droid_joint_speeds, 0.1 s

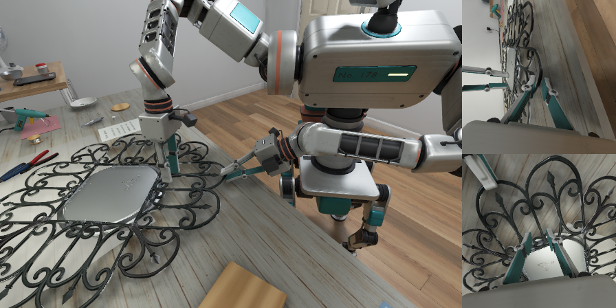R joints 18 129 -12 111 138 -67 123, 516 -554 87, 10 -3 -100, 99 -4 10, 36. L joints 95 -16 -90 83 -137 40 -80, 445 -407 32, 4 -86 -50, -2 50 -86, 16. Torso joints 126. Camera 962 -273 479, -80 -19 -57, -19 98 -6

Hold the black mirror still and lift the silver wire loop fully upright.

[0.48, 0.06, -0.63, 0.15, -0.34, 0.43, 0.30, 0.75, 0.03, -0.02, 0.03, -0.03, 0.09, 0.08, -0.11, 1.00, -0.001]
